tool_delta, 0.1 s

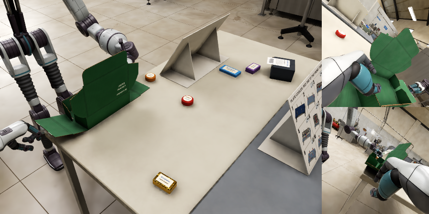R -507 787 745, 28 90 33, 58 -43 69, 12, tips 21 35 153, 23 81 154, 9 54 93. L -221 741 1094, -61 25 -75, -78 -4 62, 23, tips 21 -28 153, 22 -89 155, 9 -54 93. Base. Camera 1618, 0 63 77, 100 0 0

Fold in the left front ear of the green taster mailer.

R500499505500501500501t500500499i500500500m500500500 L495500502499501499502t499500500i497496499m499499499 B500500500
